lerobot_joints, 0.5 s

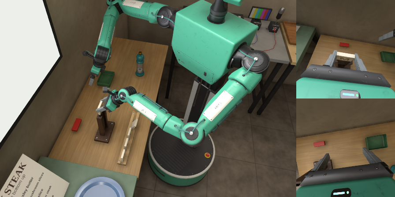R joints 26 80 -49 122 -131 79 99, 449 -485 254, 20 -28 -94, -81 -59 1, 110. L joints 59 1 -86 86 31 -50 -141, 562 -262 272, 42 -62 -66, -82 -57 1, 55. Torso joints 840. Base. Camera 953 454 1281, -47 -44 -77, -72 69 5
{"right_j1.pos": 25.6, "right_j2.pos": 79.6, "right_j3.pos": -48.6, "right_j4.pos": 121.5, "right_j5.pos": -131.1, "right_j6.pos": 78.8, "right_j7.pos": 98.7, "right_grip.pos": 100, "left_j1.pos": 59.1, "left_j2.pos": 0.7, "left_j3.pos": -85.9, "left_j4.pos": 86.0, "left_j5.pos": 31.1, "left_j6.pos": -49.7, "left_j7.pos": -141.1, "left_grip.pos": 50, "t1.pos": 839.5, "forward.pos": 0.0, "left.pos": 0.0, "turn_left.pos": 0.0}

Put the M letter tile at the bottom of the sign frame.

{"right_j1.pos": 25.5, "right_j2.pos": 79.6, "right_j3.pos": -48.6, "right_j4.pos": 121.5, "right_j5.pos": -131.1, "right_j6.pos": 78.8, "right_j7.pos": 98.7, "right_grip.pos": 100, "left_j1.pos": 58.0, "left_j2.pos": 0.5, "left_j3.pos": -86.5, "left_j4.pos": 85.3, "left_j5.pos": 28.9, "left_j6.pos": -49.1, "left_j7.pos": -140.1, "left_grip.pos": 40, "t1.pos": 839.5, "forward.pos": 0.0, "left.pos": 0.0, "turn_left.pos": 0.0}
